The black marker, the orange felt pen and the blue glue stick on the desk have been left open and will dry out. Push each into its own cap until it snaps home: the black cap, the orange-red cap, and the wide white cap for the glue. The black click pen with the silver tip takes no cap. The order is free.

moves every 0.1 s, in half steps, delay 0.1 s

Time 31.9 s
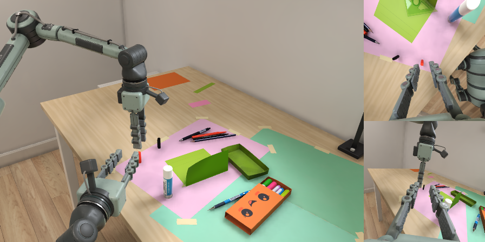C531 R464613399516502599599501484030e441614255 L466624438501600499483499401028e387555471

L494502510502496501500
hold
hold
hold
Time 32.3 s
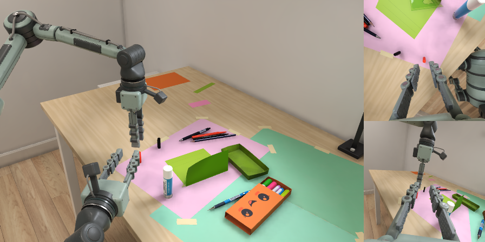C531 R464613400515500599599500485030e441616256 L465624439500600500485500401028e386555471

L499524502
R500500500 L499546502
L501552503
L500546500
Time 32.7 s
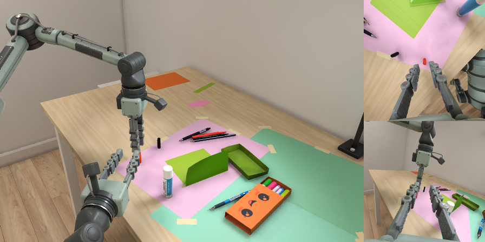C531 R464614400515500599599500485030e441616256 L465632440500600500485500401028e387558472

L500528500
hold
hold
L500500500500500500472
L500500500
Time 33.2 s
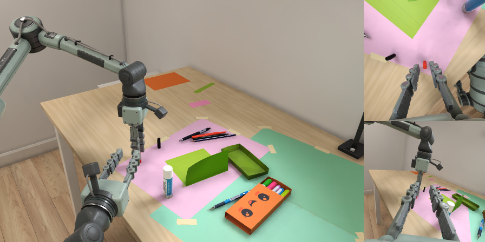C531 R464613400515500599599500485030e441616256 L465636440500600500485500401028e387559472

hold
hold
hold
hold
hold
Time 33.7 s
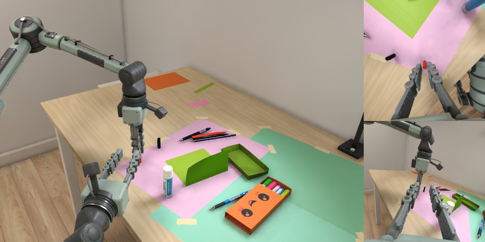C531 R464613400515500599599500485030e441616256 L465636440500600500485500401011e388559472

hold
R499500502 L500494500
R501500510 L500470500
R504500521 L501442498e493474489
